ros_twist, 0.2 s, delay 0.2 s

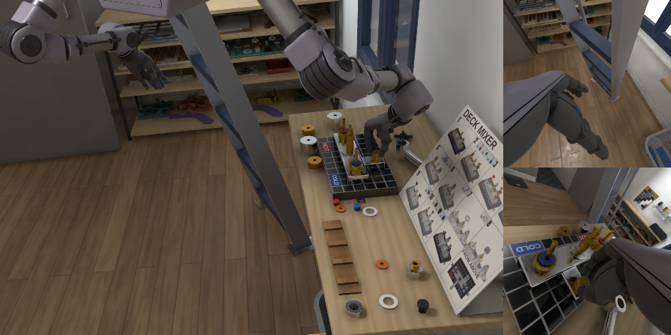R 299 -451 89, 0 0 -100, 36 93 0, 17, tips 15 30 124, 22 63 126, 5 61 125, -12 43 56, -28 40 52. L 158 250 219, 9 -53 -84, -70 -63 33, 96, tips 15 12 123, 26 -105 124, 5 -106 125, -16 -106 122, -40 -102 103. Base. Camera -828 -941 867, 63 54 -56, 60 -80 -10

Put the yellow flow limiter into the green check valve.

right_twist: {linear: {x: 0.000, y: 0.000, z: 0.000}, angular: {x: 0.00, y: 0.00, z: 0.00}}
right_gripper: {position: 0.023}
right_thumb: {thumb_x: -0.001, thumb_y: -0.019, thumb_z: 0.001}
right_index: {index_x: 0.001, index_y: 0.017, index_z: 0.000}
right_middle: {middle_x: 0.000, middle_y: 0.018, middle_z: 0.001}
right_ring: {ring_x: 0.000, ring_y: 0.000, ring_z: 0.000}
right_little: {little_x: 0.000, little_y: 0.000, little_z: 0.000}
left_twist: {linear: {x: 0.000, y: 0.000, z: 0.000}, angular: {x: 0.00, y: 0.00, z: 0.00}}
left_gripper: {position: 0.096}
left_thumb: {thumb_x: 0.000, thumb_y: 0.000, thumb_z: 0.000}
left_index: {index_x: 0.000, index_y: 0.000, index_z: 0.000}
left_middle: {middle_x: 0.000, middle_y: 0.000, middle_z: 0.000}
left_ring: {ring_x: 0.000, ring_y: 0.000, ring_z: 0.000}
left_little: {little_x: 0.000, little_y: 0.000, little_z: 0.000}
cmd_vel: {linear: {x: 0.000, y: 0.000}, angular: {z: 0.00}}
